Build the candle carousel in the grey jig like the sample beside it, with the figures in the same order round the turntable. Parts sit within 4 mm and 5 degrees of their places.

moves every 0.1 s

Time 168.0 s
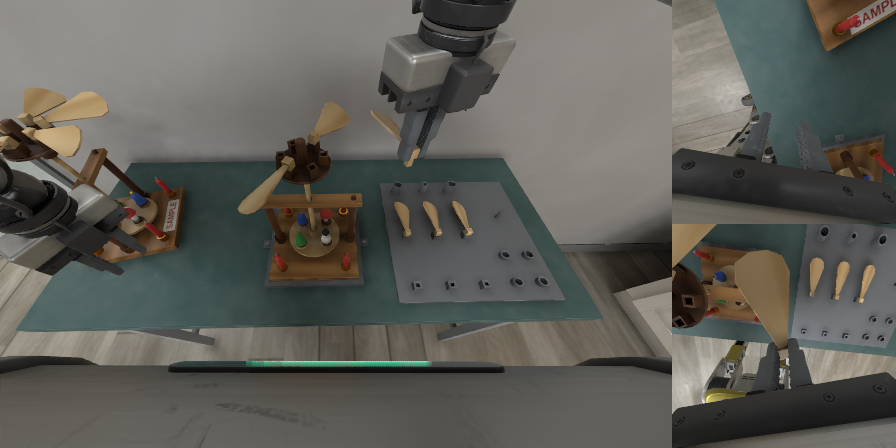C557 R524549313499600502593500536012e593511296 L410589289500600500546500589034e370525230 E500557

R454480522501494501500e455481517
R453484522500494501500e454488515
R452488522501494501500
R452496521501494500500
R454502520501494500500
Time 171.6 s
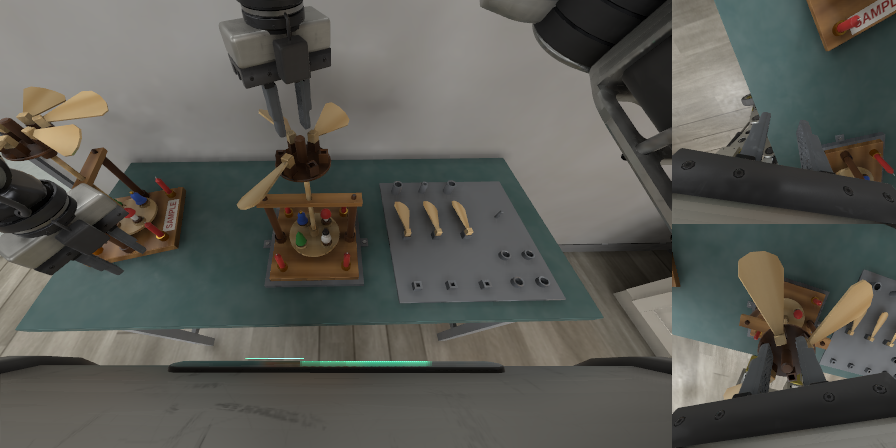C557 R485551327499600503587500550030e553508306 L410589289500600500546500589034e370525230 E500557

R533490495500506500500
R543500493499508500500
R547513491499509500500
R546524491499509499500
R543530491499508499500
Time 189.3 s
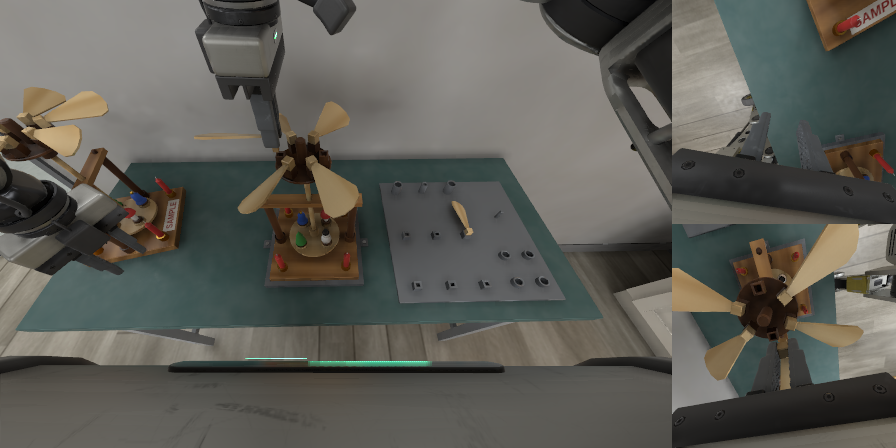C557 R478548316496600500501500400012e551505305 L410589289500600500547500589034e370525230 E500557

R500506508
R499507510500500498500
R499506509
R499506505
R500507502
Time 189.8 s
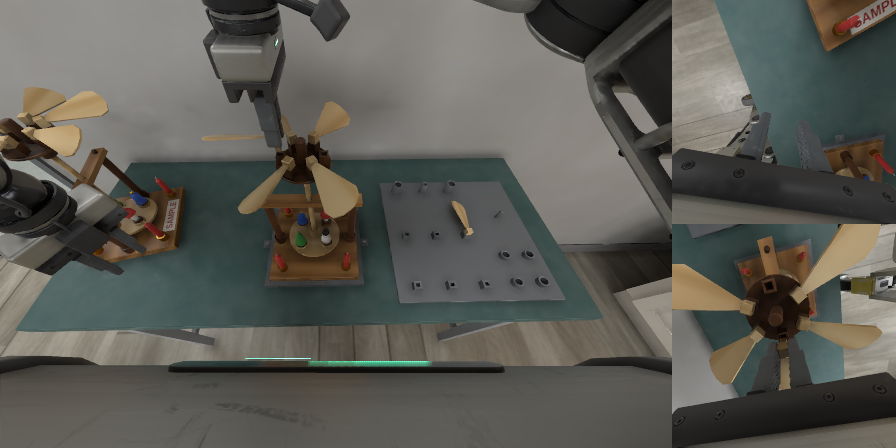C557 R478551320498600499501499400012e549506305 L410589289500600500546500589034e370525230 E500557

R500509500
R500511500500501500500
R501511500
R501510500
R500506500
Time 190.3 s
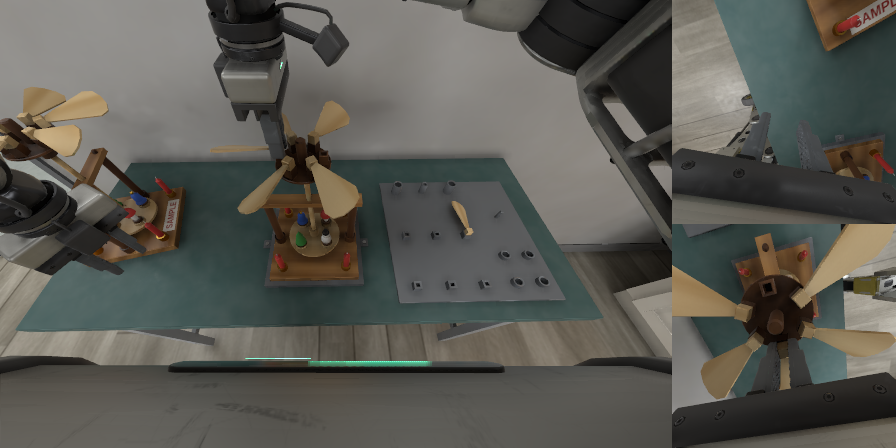C557 R478556320498600499501499400012e550509306 L410589289500600500546500589034e370525230 E500557

hold
hold
hold
R500500500500500500510
R500500500500500500509
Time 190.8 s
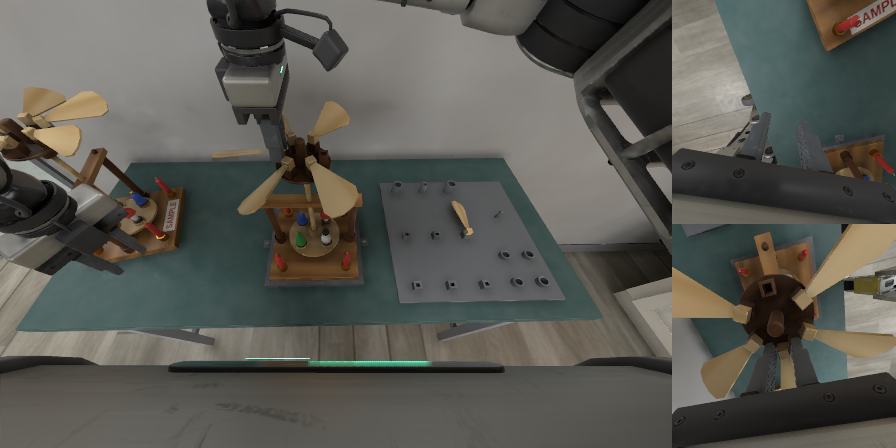C557 R478557320498600499500499400022e550509306 L410589289500600500546500589034e370525230 E500557

hold
hold
R500496500
R500490500
R503484500500498500509
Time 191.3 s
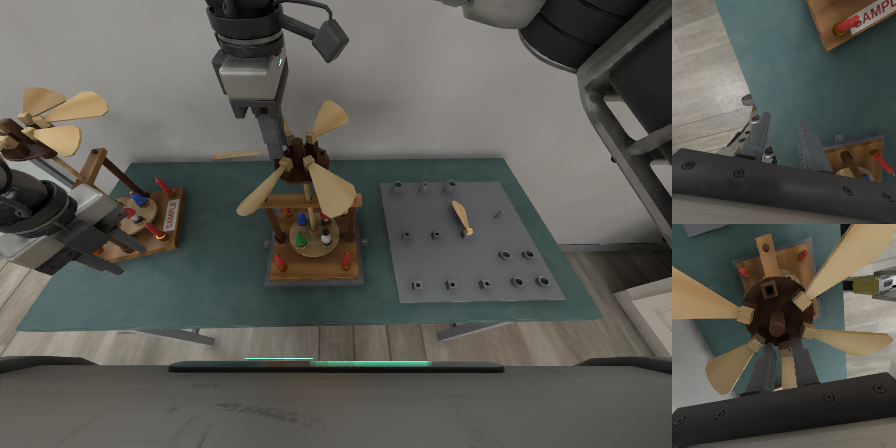C557 R478554320498600500501500400021e549508306 L410589289500600500546500589034e370525230 E500557

R509483500500496500500
R520484501500492500500
R533487502500487500500e532492498
R544492502500484500500e541497498
R549500501500482500500
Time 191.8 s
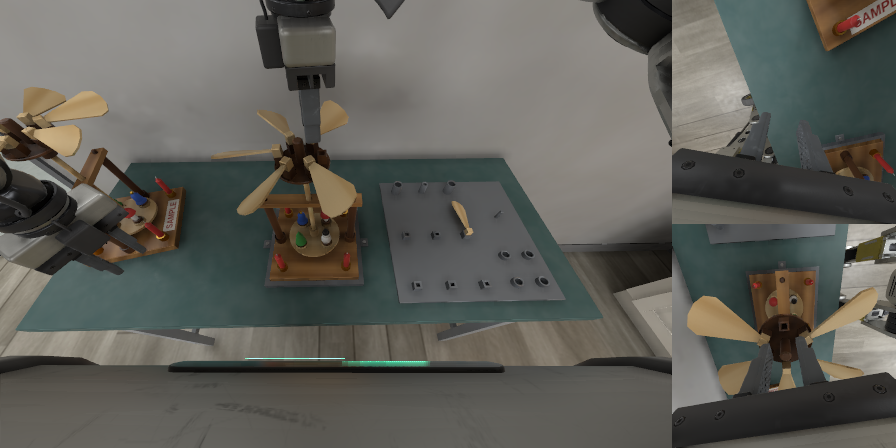C557 R494548320498600500522500402030e562505305 L410589289500600500547500589034e370525230 E500557

R550508502500481500500
R551514502500481499500
R551517501500481499500
R551520500500482499500
R549522501500482500500
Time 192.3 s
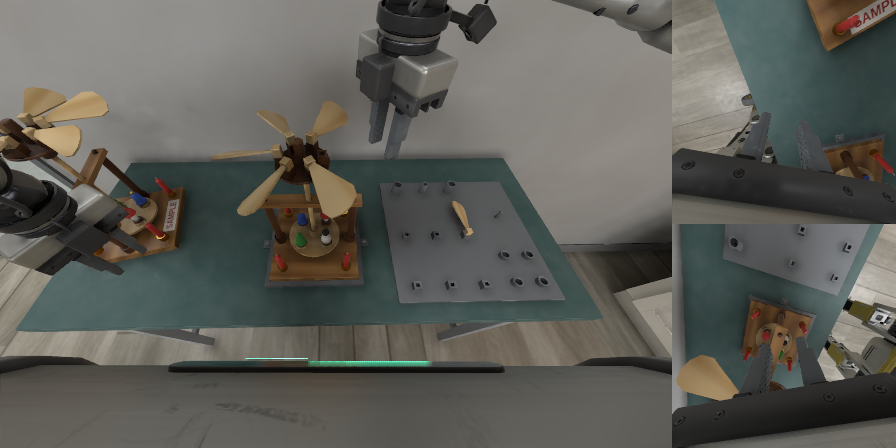C557 R521556321499600500553500416030e587513300 L410589289500600500546500589034e370525230 E500557

R548524501500482500500
R548526501500482499500
R547527501500483499500
R546529501500483499500
R545531501500482500500e529511472
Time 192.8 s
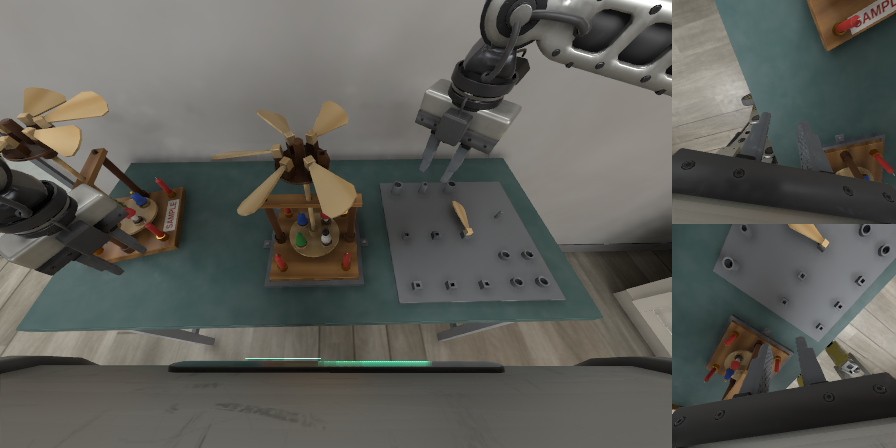C557 R546571321499600499578500437030e607522287 L410589289500600500546500589034e370525230 E500557

R543532502501482500500
R542533502501482500500
R540535502500481499500
R539538503500482499500
R538539503500482500500
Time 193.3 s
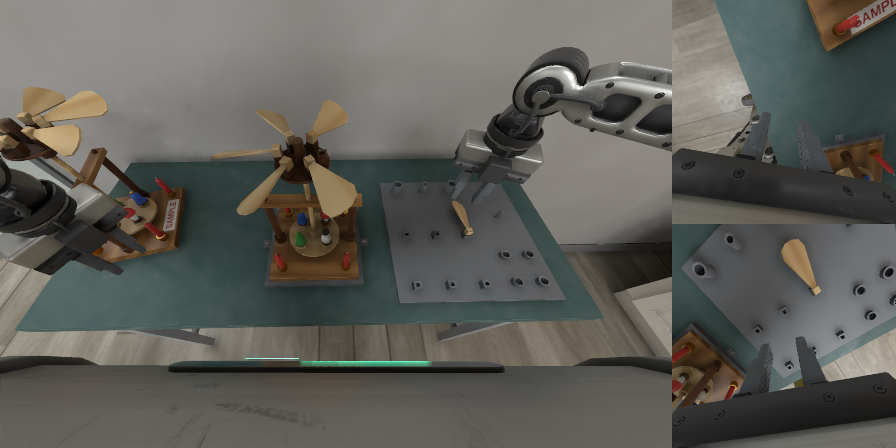C557 R568590323499600500594500466030e619528273 L410589289500600500546500589034e370525230 E500557

R536540503500482500500
R534542503501482499500
R532543503501482499500
R527540502500484500500
R521535502500488500500
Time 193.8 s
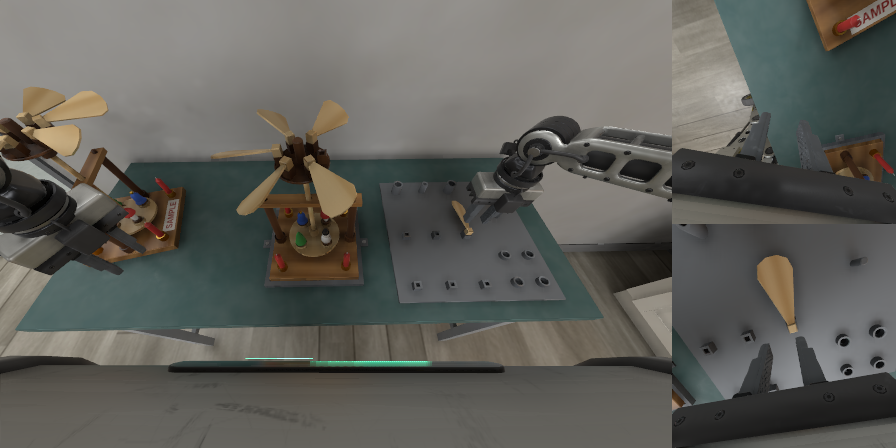C557 R584611324500600499600500496030e622534266 L410589289500600500546500589034e370525230 E500557

R513527502500492500500
R506519501
R501510501501499500500
R500504500
hold
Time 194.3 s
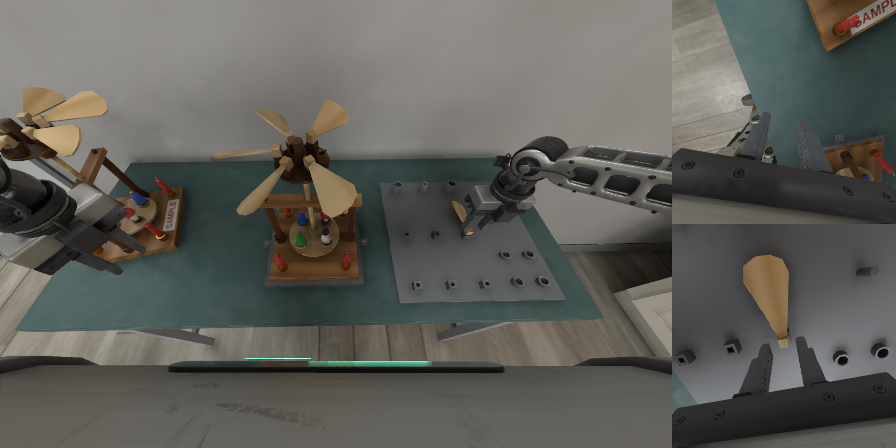C557 R587619324500600500600500502030e621537267 L410589289500600500546500589034e370525230 E500557

hold
R500507500
R500514500
R500516500
R500512501
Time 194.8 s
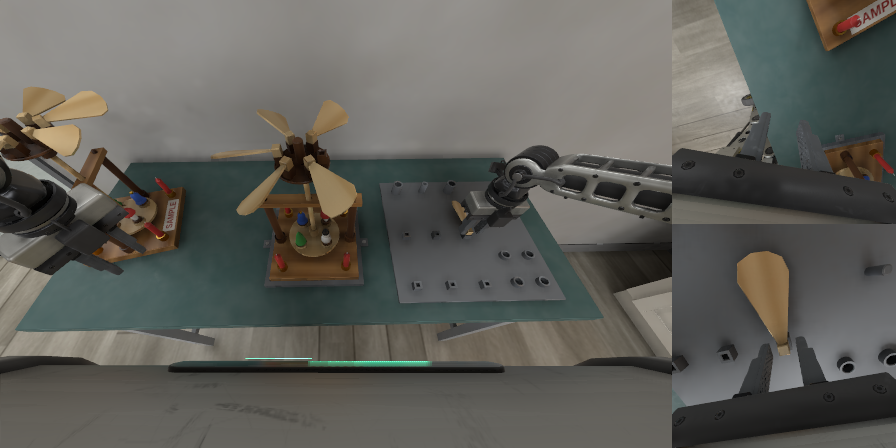C557 R587624324500600500600500501030e620539267 L410589289500600500547500589034e370525230 E500557

R500507500500500499500
hold
hold
R500500500500500500470
hold
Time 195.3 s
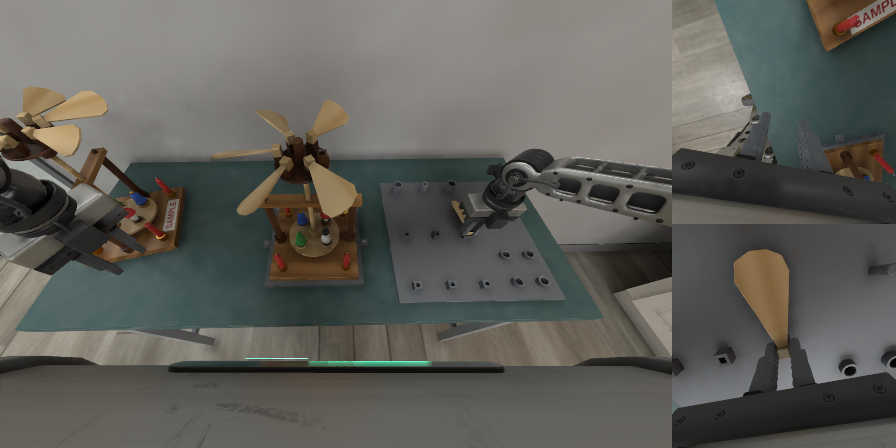C557 R587625324501600500600499501012e620539268 L410589289500600500547500589034e370525230 E500557

hold
hold
R500498501
R500492501e501495500
R499484500e502490500
R492477500500504500500e503490498
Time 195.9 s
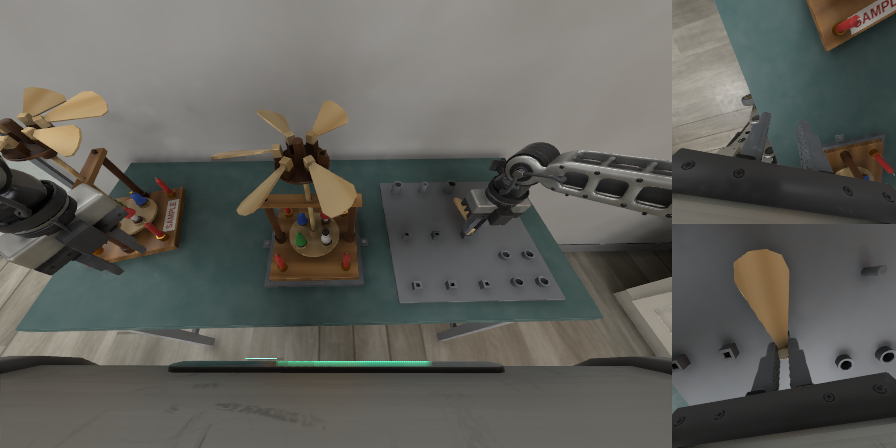C557 R587621324501600500600499501012e620537268 L410589289500600500546500589034e370525230 E500557

R483473499500508500500
R473470498500513500500
R466469497500517500500
R462470496500519499500
R461470496500519499500
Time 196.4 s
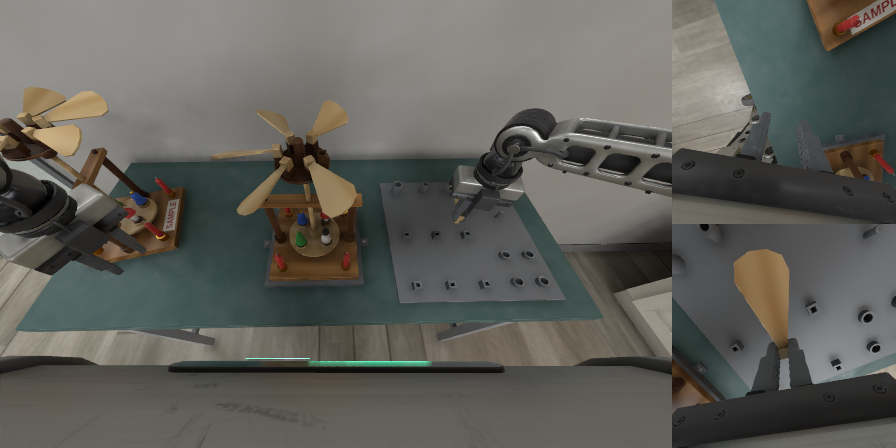C557 R570605323502600500596498473012e619534271 L410589289500600500546500589034e370525230 E500557

R461470496500519500500
R462470496500520500500
R462470497500520500500
R461470497500519500500e480490525
R461470497500519500500
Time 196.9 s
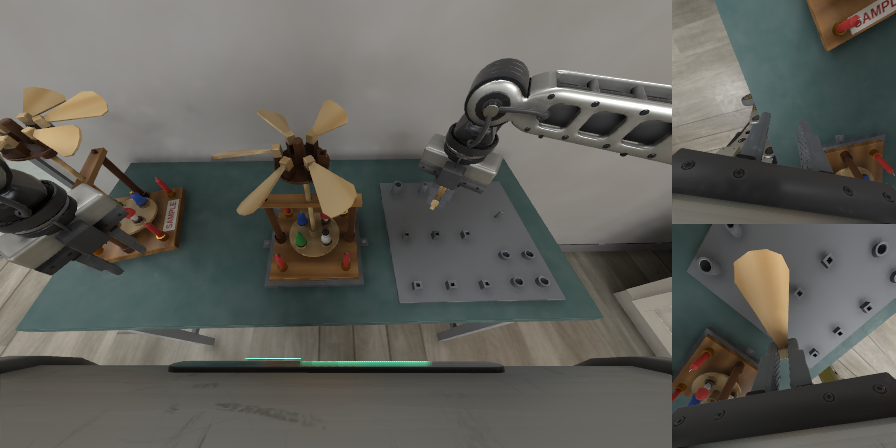C557 R550588321502600500581498442012e611531282 L410589289500600500546500589034e370525230 E500557

R462470496500519499500
R462470496500519499500
R462470496500520500500
R461469497500520500500
R461469497501519500500
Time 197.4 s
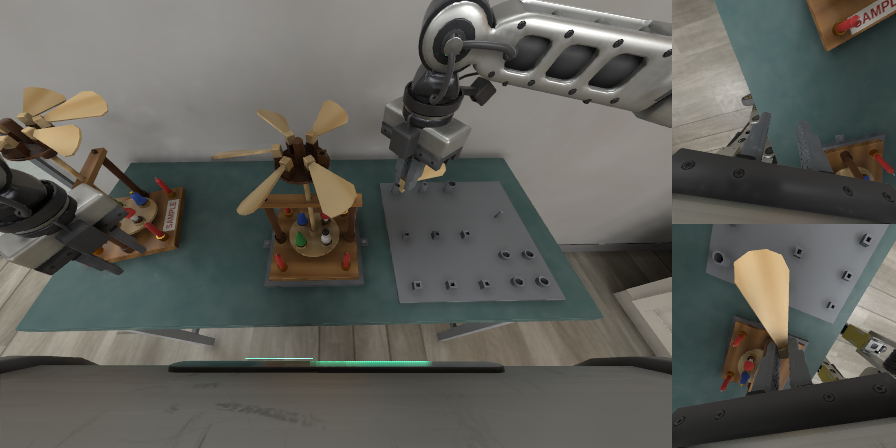C557 R529572319503600499556498417012e597525295 L410589289500600500546500589034e370525230 E500557

R462470497501519499500
R462470496501519499500
R462470496501519500500e463479514
R462470496501519500500e465470509
R463470497500519500500e465466505
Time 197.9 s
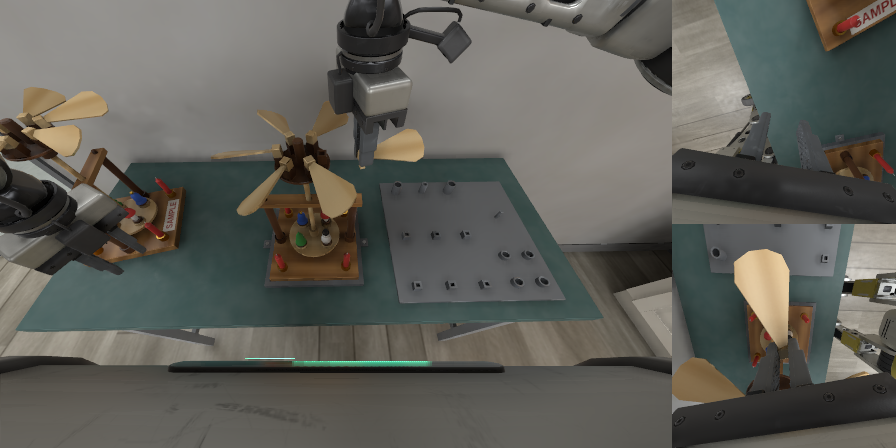C557 R509556317505600500524499403012e578513303 L410589289500600500546500589034e370525230 E500557

R464472497501518500500e465471503
R469477497501515500500
R477483498501512500500
R486492499500508500500
R492500499500504500500
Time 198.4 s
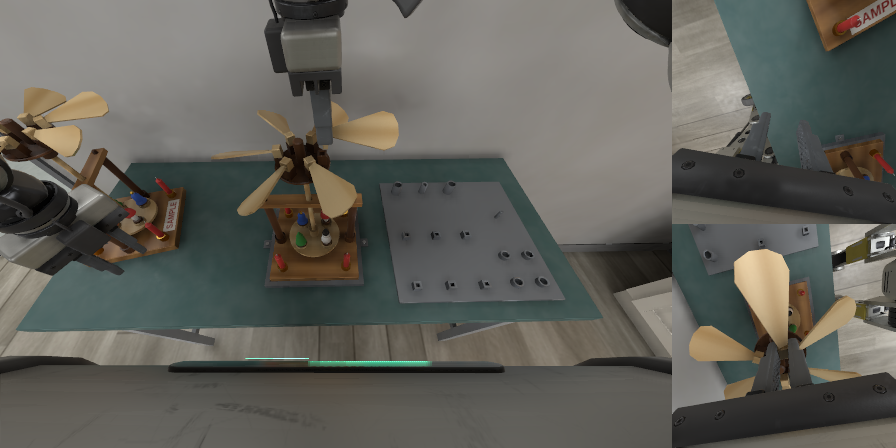C557 R496547316505600499501499400012e564504304 L410589289500600500547500589034e370525230 E500557

R497503500
hold
hold
hold
R499504504
R498507508500499499500
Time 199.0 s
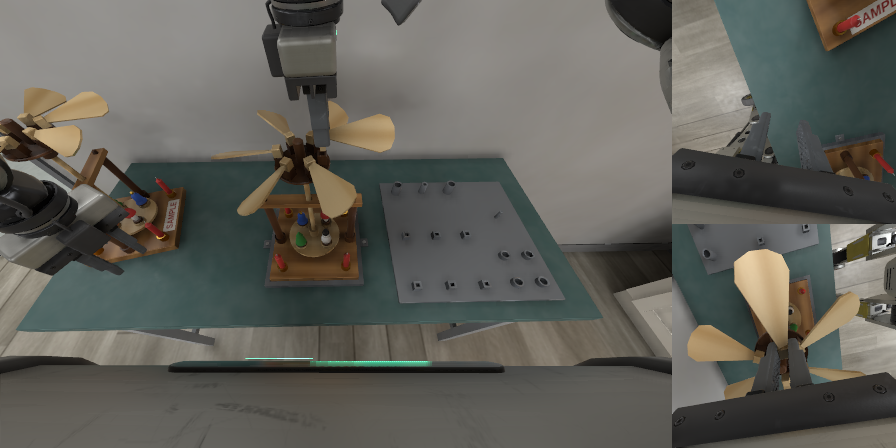C557 R496549317505600499501499400012e563504305 L410589289500600500547500589034e370525230 E500557

R498508510500499498500
R498506509
R499506505501500499500
R500505501
R500506499
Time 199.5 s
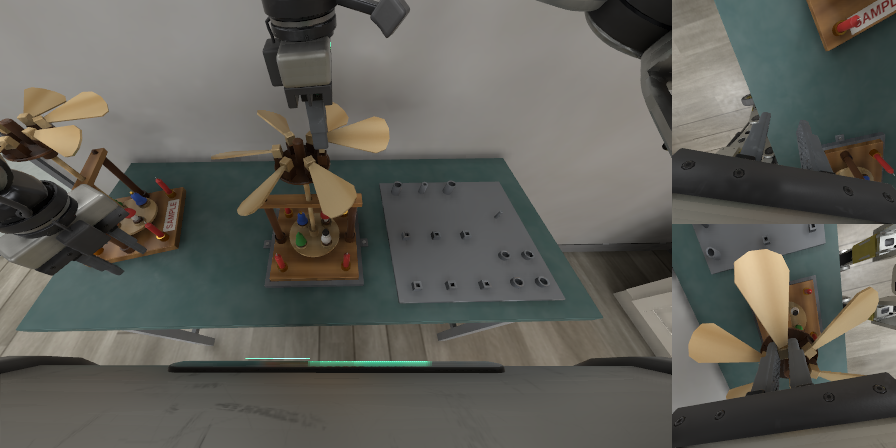C557 R495552320507600500502500400012e561506305 L410589289500600500546500589034e370525230 E500557

R500508500
R501510500500500501500
R502511500500500502500
R503509500500500502500
R502506500500500502500
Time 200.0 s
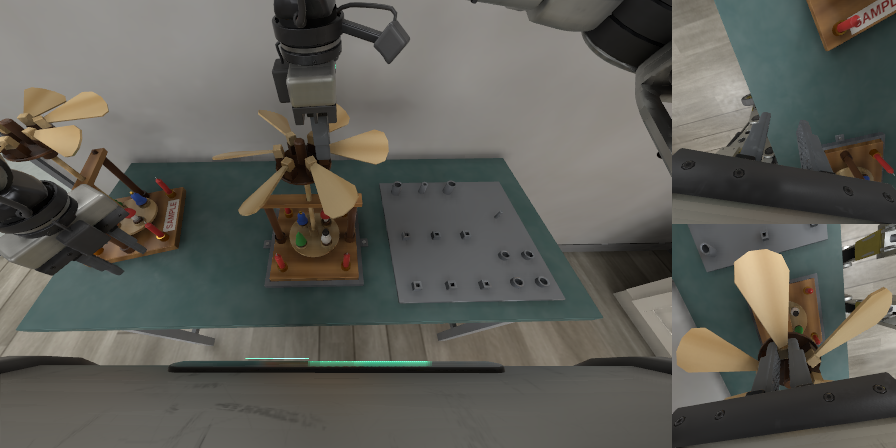C557 R496557320505600500502500400012e563508306 L410589289500600500546500589034e370525230 E500557

R501503500
hold
hold
hold
R500501500500500500510
R500501500500500500509
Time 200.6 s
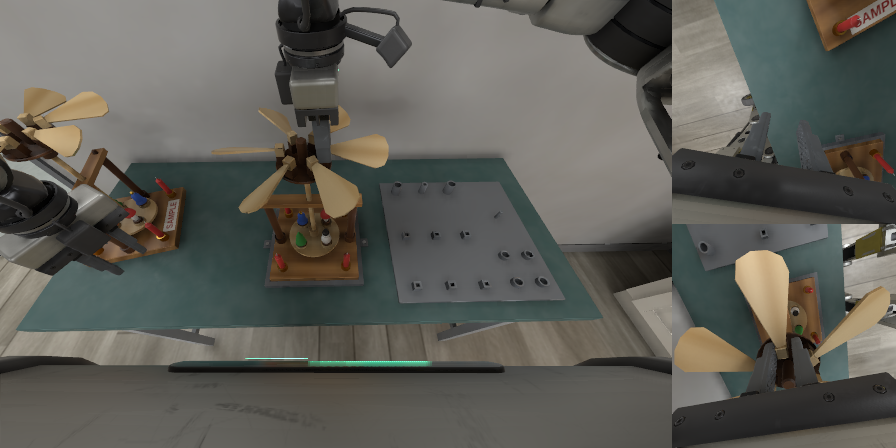C557 R496557320504600500502500400022e564509306 L410589289500600500546500589034e370525230 E500557

hold
hold
R500497500
R500490500
R502485500
R506486500
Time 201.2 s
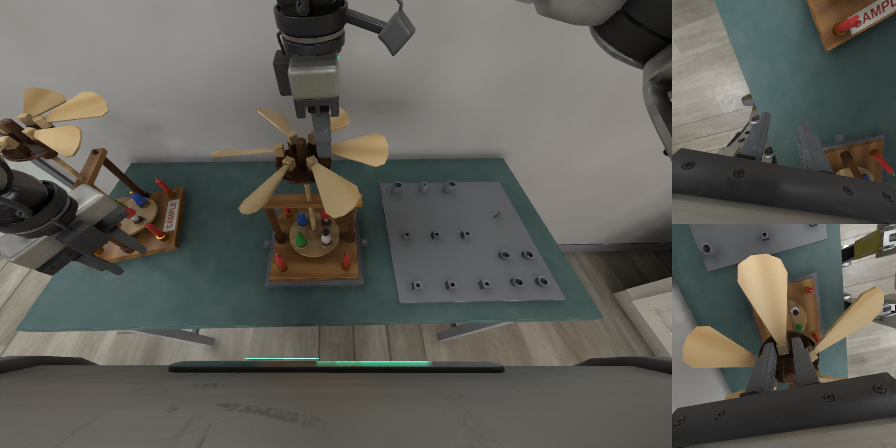C557 R496554320504600500502500400021e564507305 L410589289500600500546500589034e370525230 E500557

R517488500
R532488500500500501500
R544489500
R550490500500500501500
R552492500499500501500
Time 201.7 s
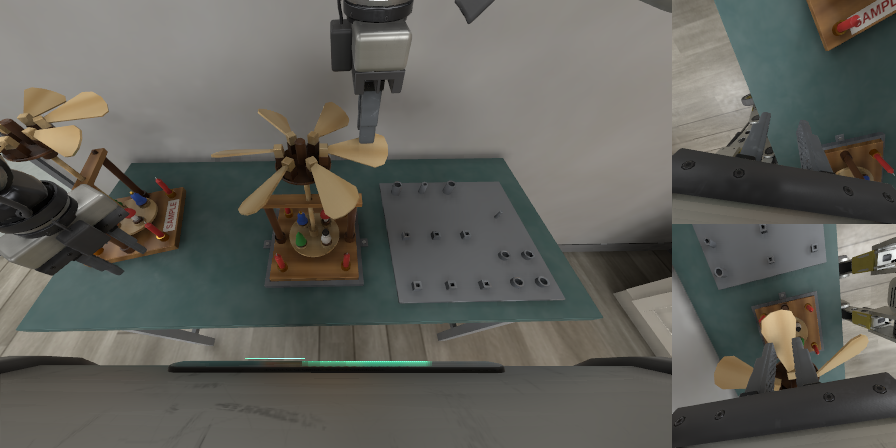C557 R514548320502600501502501400021e581506301 L410589289500600500547500589034e370525230 E500557

R553493500499500501500
R550495500500500501500
R543496500500500501500e534501478
R532497500e525495480
R520498500e515493486
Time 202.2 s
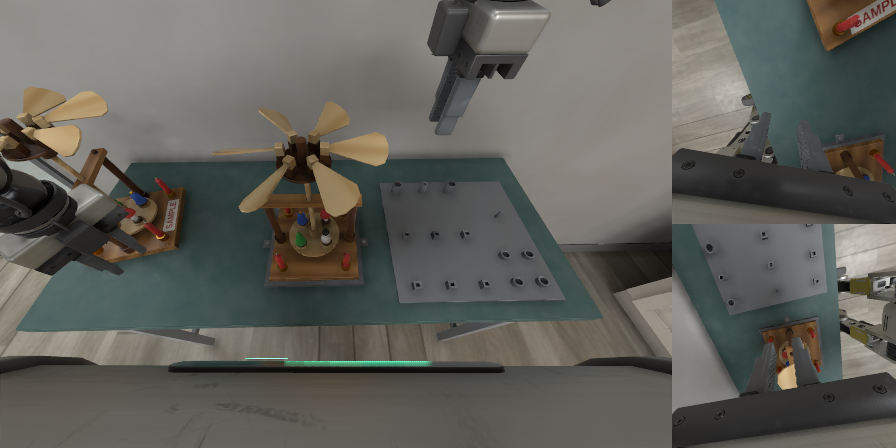C557 R538545320500600500502500400021e601507290 L410589289500600500546500589034e370525230 E500557

R510499500e508495492
R504499500
R501500500
hold
hold
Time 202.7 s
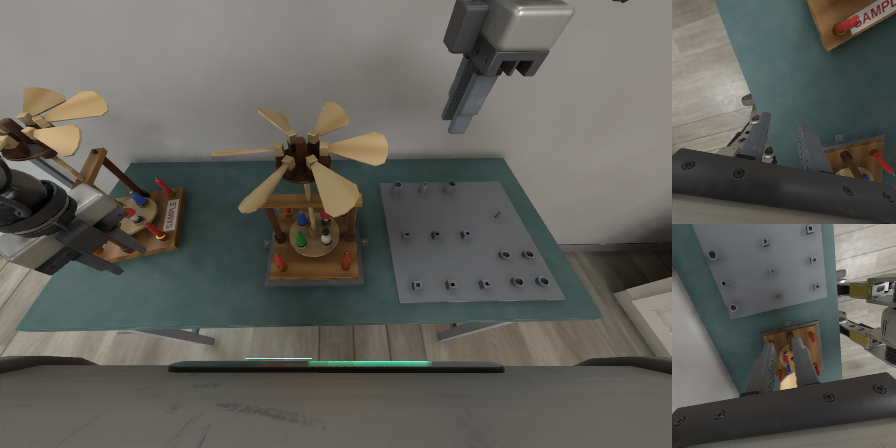C557 R540545320500600500502500400021e603506288 L410589289500600500546500589034e370525230 E500557

hold
hold
hold
hold
hold
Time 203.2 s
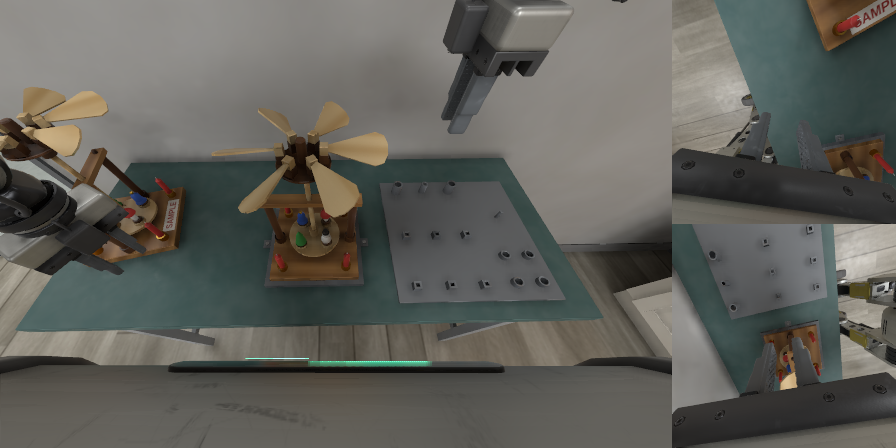C557 R540545320500600500502500400021e603506288 L410589289500600500546500589034e370525230 E500557

done
